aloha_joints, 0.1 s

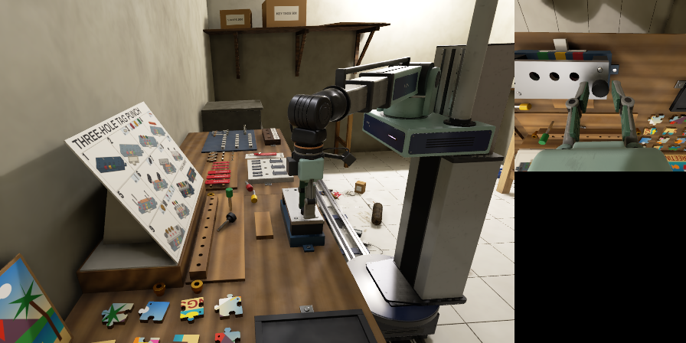R joints -45 89 97 98 0 -89 -138, 510 465 96, 0 0 -100, -5 100 0, 37. Torso joints 687. Base. Camera 648 1079 443, -3 -93 -37, -100 5 -3
[-0.789, 1.551, 0.097, 0.098, 0.003, -1.552, -2.401, 0.39, 0.687, 0.000, 0.000, 0.000]

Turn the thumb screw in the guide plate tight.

[-0.790, 1.551, 0.097, 0.098, 0.002, -1.554, -2.906, 0.17, 0.687, 0.000, 0.000, 0.000]
